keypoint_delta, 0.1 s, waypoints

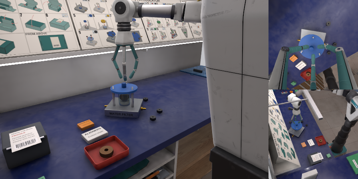R -44 236 811, 0 100 0, 85 0 -52, 36, tips 0 -25 199, 21 12 199, -21 12 199. Base. Camera 408, -1 35 94, 100 2 0

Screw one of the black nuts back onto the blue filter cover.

R573505582489500460513500542t500500500i500500500m500500500 B501500500
